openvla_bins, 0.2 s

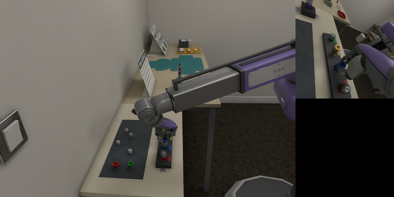R 75 176 975, 5 89 46, 76 -33 55, 19, tips 15 29 122, 25 63 123, 6 63 123, -8 29 64, -17 31 57. Base. Camera 671, -6 -89 -46

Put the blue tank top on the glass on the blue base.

128 127 127 128 128 128 12 127 120 130 129 132 129 128 132 130 128 128 128 128 128 128 128 128 128
